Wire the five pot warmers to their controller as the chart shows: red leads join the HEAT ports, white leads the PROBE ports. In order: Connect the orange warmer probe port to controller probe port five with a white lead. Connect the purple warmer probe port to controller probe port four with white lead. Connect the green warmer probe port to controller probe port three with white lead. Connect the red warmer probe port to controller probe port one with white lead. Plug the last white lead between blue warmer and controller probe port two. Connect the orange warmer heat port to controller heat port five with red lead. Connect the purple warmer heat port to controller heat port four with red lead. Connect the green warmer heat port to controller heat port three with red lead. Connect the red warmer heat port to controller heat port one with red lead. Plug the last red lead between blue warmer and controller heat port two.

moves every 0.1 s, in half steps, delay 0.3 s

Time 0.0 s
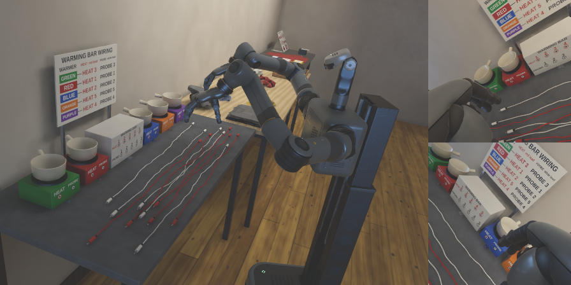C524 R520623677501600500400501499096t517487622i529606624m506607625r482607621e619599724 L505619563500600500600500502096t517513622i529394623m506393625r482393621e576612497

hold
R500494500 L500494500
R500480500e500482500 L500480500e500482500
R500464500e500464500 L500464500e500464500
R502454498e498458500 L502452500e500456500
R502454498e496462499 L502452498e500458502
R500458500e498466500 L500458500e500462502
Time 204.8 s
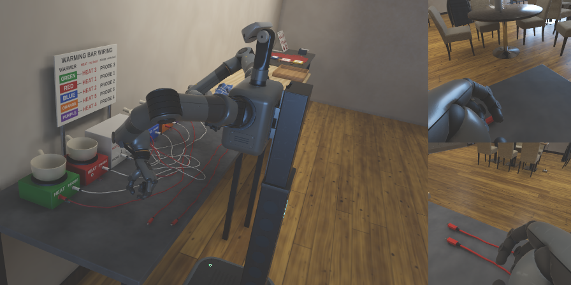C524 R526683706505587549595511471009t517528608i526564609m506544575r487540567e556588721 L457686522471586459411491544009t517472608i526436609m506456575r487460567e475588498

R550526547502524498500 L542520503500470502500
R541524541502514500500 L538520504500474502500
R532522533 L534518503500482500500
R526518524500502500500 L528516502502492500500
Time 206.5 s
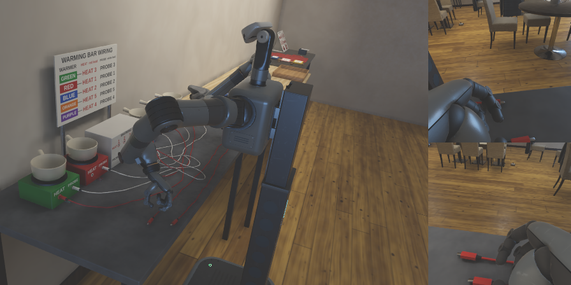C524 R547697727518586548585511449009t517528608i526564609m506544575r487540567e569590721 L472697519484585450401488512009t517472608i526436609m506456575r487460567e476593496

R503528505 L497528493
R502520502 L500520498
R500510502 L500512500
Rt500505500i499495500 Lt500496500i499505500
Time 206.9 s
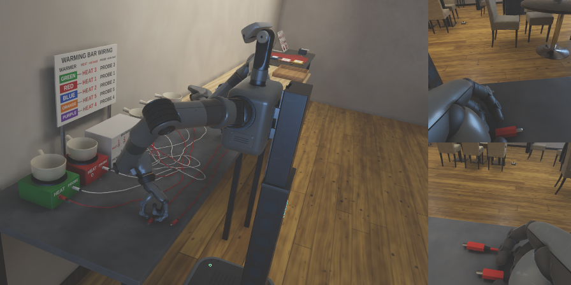C524 R548705730518586548585511449009t517528608i526564609m506544575r487540567e565593722 L471705516485585450401489510009t517472608i526436609m506456575r487460567e474596497

hold
Ri499494500 Lt500496500
Ri499494500 Li499505500
Ri499494500
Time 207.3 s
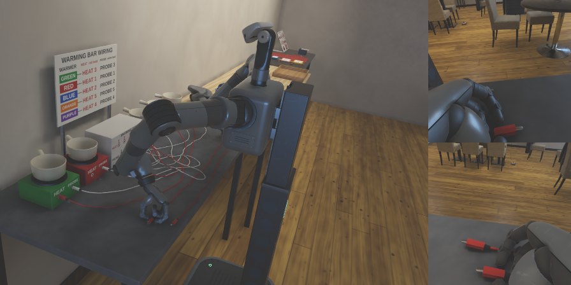C524 R549705730518587547585510449003t517532608i525560609m506544575r487540566e565594722 L471705516486586452401489510004t517469608i525440609m506456575r487461566e474597497

Rt501500499i500497498 Lt500502500i500502500
Rt501504498i500494496m500500498r500501498 Lt500498499i500503499r500499500
Rt501508497i499492495m500500497r500500497 Lt501495498i500505497m500500497r500499498
Rm500500497 Lt501492497i499508496r500500497
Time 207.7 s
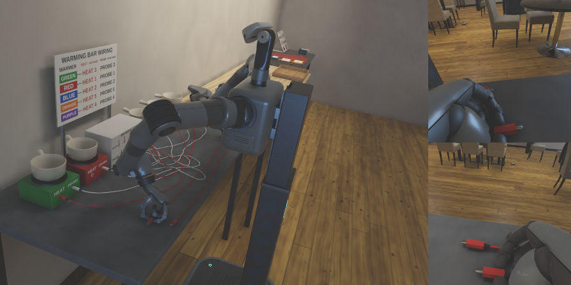C524 R549705730518587547585510449002t517532607i525556609m506544575r487540566e565594722 L471705516486586452401489510002t517468607i525443609m506456575r487461566e474597497

Rm500500497r500500497 Lt501492497m500500497r500500497
R497502504m500500497 L496504501m500500497r500500497
R495492503m500500497r500500497 L494494501t501492497m500500497r500500497
R498482502504500499500t502508497m500500497r500500497 L494484499m500500497r500500497
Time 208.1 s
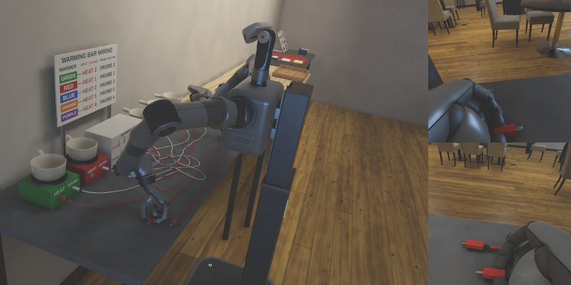C524 R549706730517586547586510449000t517533607i525555609m506544571r487540563e565594722 L471705516486586452401489510000t517467607i525445608m506456571r487460563e474597497

R500478500t502507498m500500497 L498478500t502493498m500500497r500500497
R500476498t502504499i500496498m500500497r500501497 L502474500t502496499i500504498m500500497
R501472496m500500497 L504470503i500503499m500500497r500499498
R499468496r500501499 L503468505t501496499m500499498r500498499
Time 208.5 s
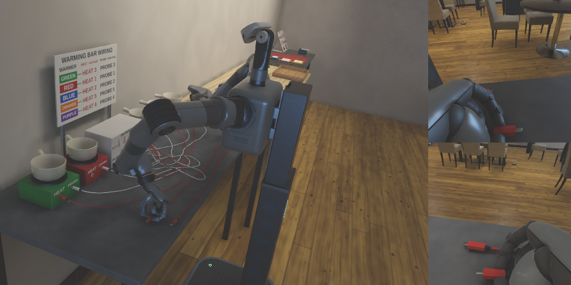C524 R548703730518586549586511450000t516533607i525555609m506544567r487540560e567592721 L470702516485586451401489510000t516467607i525445609m506456568r487460560e475595496

R497464493m500501500r500501500 L503466507i500504498
R497472495m500500501 L501472506
R501488496
R500498498 L500498500
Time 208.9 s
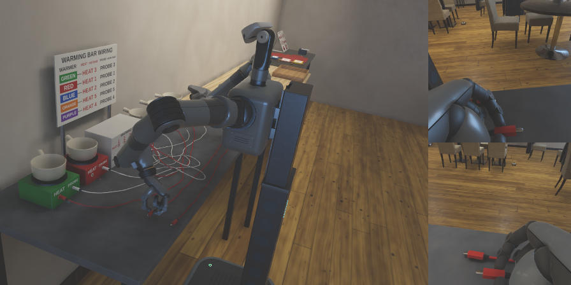C524 R548695729517586549586511450001t516533608i525555609m506544565r487541558e572589720 L471695517485585450401488510001t517467608i525444609m506455565r487458558e478592494

hold
hold
R490494488t502507497i500493497m500500501r500500501 L495492505t502493497i500507496m500501502r500500501
R479488471t502511495i499490494 L491482513500502500500t502489495i499510494m500500501
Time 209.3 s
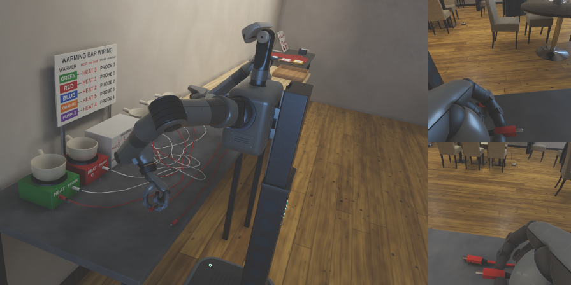C524 R548694729518585549586511450001t516533608i525555609m506544566r487542558e573589720 L471694517485585450401488510001t516467608i525444609m506455565r487458558e479591493

R470482459500496502500t502512494i499489493m500500499r500500499e482494500 L486478518502508500500t502488494i499511493m500500499r500499500
R461478449498492502500i499489493r500501498e475492501 L482476519504516501500r500499499
R454470435495484503500t504512495m500501498 L480474520506524501500
R450468426495476505500 L481476523508526500500t504488495m500500499r500500499
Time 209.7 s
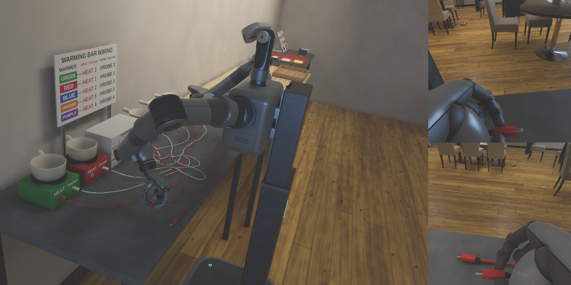C524 R544691723516586549586512451000t515533607i525555609m506544566r487542559e571588720 L469690520483586451402488513000t516466607i525445609m506455566r487458558e478590494

R447468422495472505500 L479480522506526499500r500500499
R445470419493472505500t504514494i499487492m500500499 L477482524506526501500
R443474421493472505500t504513494i499488492 L476486528508528502500
R441478420493472507500t505515493i499486491 L476490528508528502500e489488514
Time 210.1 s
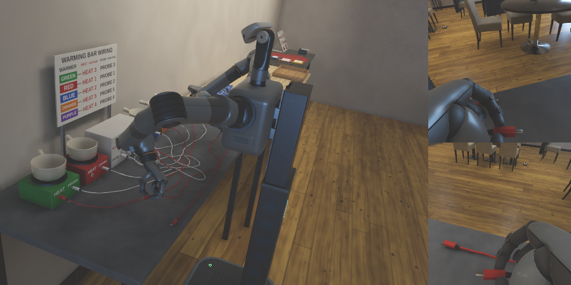C524 R532685708506588548593513465000t515534607i525555609m506545564r486543557e564587721 L464685525475588460406487530000t515466607i525445609m506455564r486457557e478588494

R441482419493470507500r500500499 L476494528506526499500
R441488419494470507500t504513494i499488492 L474496527506526499500
R442492417495472505500t504512495i499488493e411502478 L474500527508526502500
R442494417493472505500i499488492e409500467 L474502527508526502500
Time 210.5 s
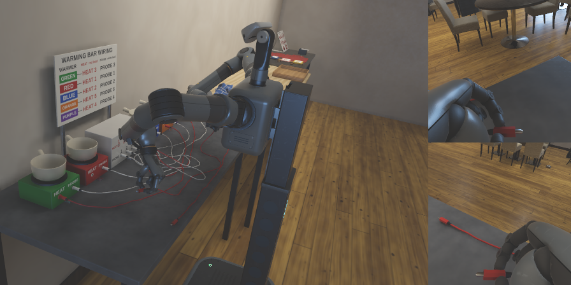C524 R519680690492590543598516485000t515534607i525554609m506545563r486543557e549587719 L459683531467590471414484548000t515465607i525445609m506455564r486457557e476586497

R441494419493472507500t505515493i499485491 L474504525508528502500
R441494419493472507500t505511495i499489493 L474506527508528502500
R441496419493472507500t505514493i499487491 L476508528508526502500
R441496419493470507500t506516492i499485489 L476508526508526500500
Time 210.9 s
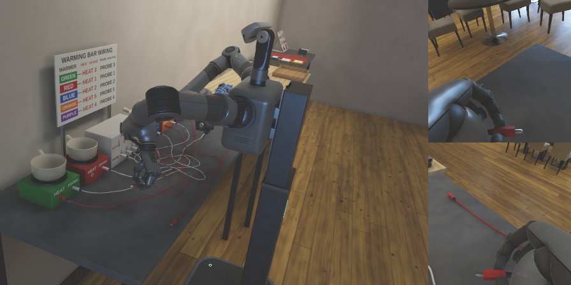C524 R504678670478591535598520508000t515534607i525554609m506545563r486543556e529588713 L452684538461591485427480566000t515466607i525445609m506455564r486457557e474586500

R441496419493470507500t506519490i499483487 L474510525508526500500
R441494419493472507500t506521488i498481485 L474510525508526502500
R441494420494472507500t507523487i499479484 L474510525508526502500
R441496420494470507500t507523486i498478482 L474510525508528502500
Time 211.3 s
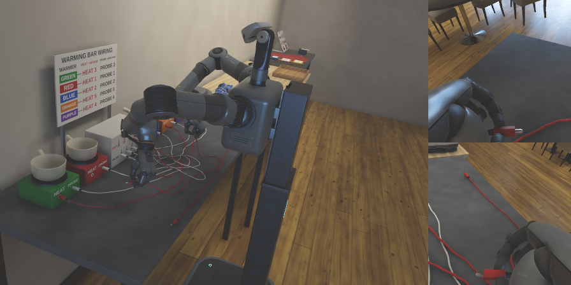C524 R492677653469591525593525526000t515534607i525554609m506545563r486543556e513590702 L447685544460591497440476576000t515466607i525445609m506455564r486457557e472586502

R441496420493470507500e457498440 L472510525508528502500
R441494419493472507500 L471510523508526502500
R441494420493472507500 L469510520508526502500
R441496420493470507500 L469512520508526500500
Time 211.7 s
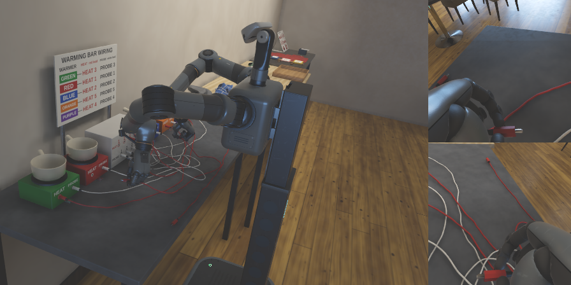C524 R478676635460591513584530545000t513535607i525554609m506545563r486543556e501591688 L441688550460591510457471586000t515466607i525445609m506455564r486457557e470587503

R438496422492470509500 L469514520508526502500e494498507
R436496424494472509500 L470514518508528502500
R430502433494472507500 L468514518508528502500t505486493i499514491
R425510448493474507500 L467516514506526501500t506484492i499516490
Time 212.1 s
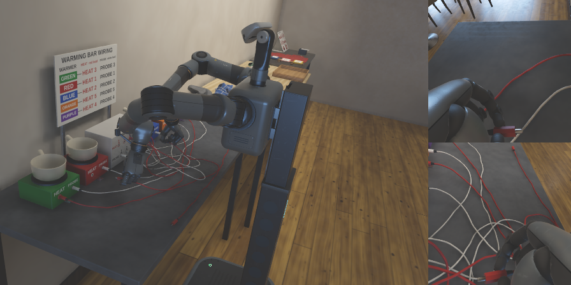C524 R464676617455589499571537560000t512536606i525554609m506545563r486543556e494592674 L434691555463590523475466591000t515466607i525445609m506455564r486457557e469588505

R424518470495480505500t511522487 L467516514506524499500t506481490i499518488
R428524491497488504500 L467516514506522499500t506482490i499517488
R440524506 L469514514504514501500i499518487
R451522512 L473512513t506479488i499519485
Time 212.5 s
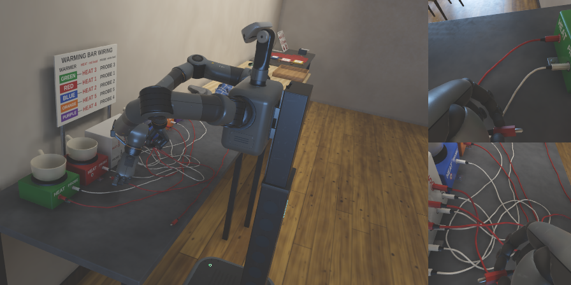C524 R448678604453587487558541570000t512536606i525553609m506545563r486543556e491596663 L426694559469588535493461592000t516466608i525445609m506455564r486457557e468589505

R465518513 L480510508t505483491i499516488m500499499r500500499
R477514512 L485508505t505487494i499512492m500499498
R488506508500500502500t512521488i499480484 L491504502t505489495i499511493m500500499
Rt511517491i499483487m500500499
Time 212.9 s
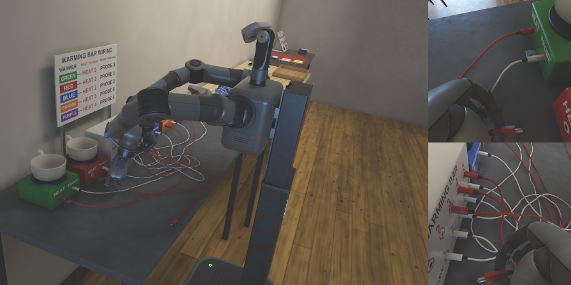C524 R437683606453587486556542571000t512536606i525553609m506545563r486543556e490600660 L420697561471588538499460592000t516466607i525445609m506455564r486457556e466591508

Rt510513494i499487490m500501498r500501499
Rt509510495i499489492m500500499
Ri499488492
Rr500500501
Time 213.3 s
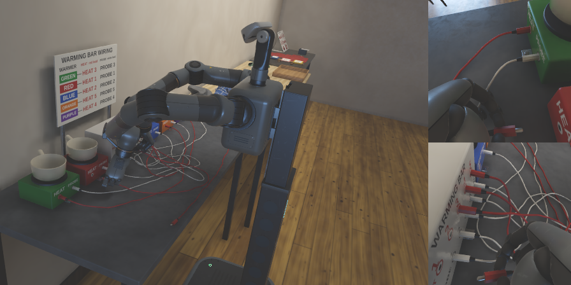C524 R436683606452587486556543571000t514535607i525554609m506545562r486543556e490600660 L419698562471588538499460592000t516466608i525445609m506455563r486457556e465592509

R500500500
hold
R496500501 L495500503
R482498507499500496500 L482500509499500496500
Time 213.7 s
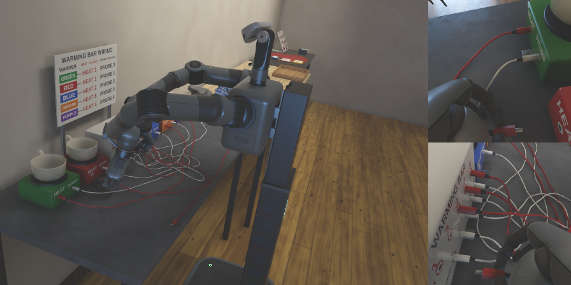C524 R436683606452587486556543571000t517533608i525554609m506545562r486544556e490600660 L419698562471588538499460592000t516466608i525445609m506455563r486457556e465592509

R471498510498500491500 L469500512498500489500
R465500513496500489500 L463500513496500489500
R467502514498500491500 L465500513498502491500t504487494i499512492m500500501r500500501
R473500511 L473500511t504487493i499513491
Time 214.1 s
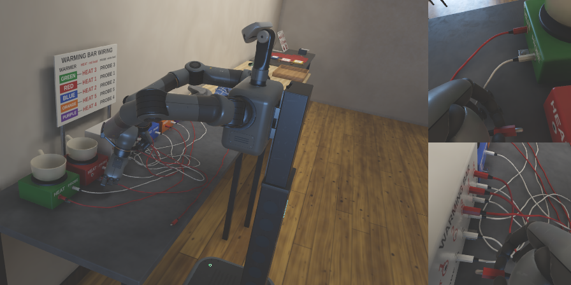C524 R432683608455588485557542571000t517533608i525554609m506545562r486544556e490602659 L416698563474589537497461592000t516466608i525445609m506455563r486457556e464593511

R482498507m500500501r500499500 L482498507500500500500t504488494i499511492
hold
Rt504512495
hold
